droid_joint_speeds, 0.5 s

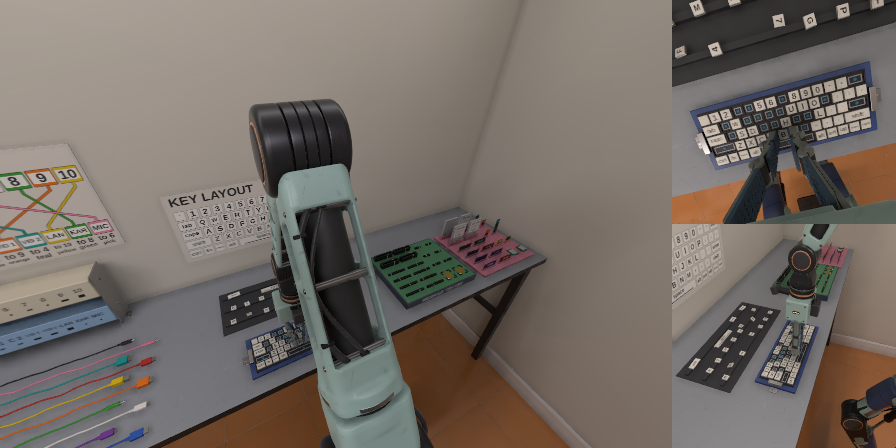R joints 10 30 -1 127 0 24 -2, 400 -73 43, -1 0 -100, -16 -99 1, 19. Torso joints 360. Camera -7 84 716, 68 -47 -56, -57 -82 0

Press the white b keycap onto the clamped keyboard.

[0.00, 0.03, 0.00, 0.00, 0.00, -0.03, 0.00, 0.94, 0.000]
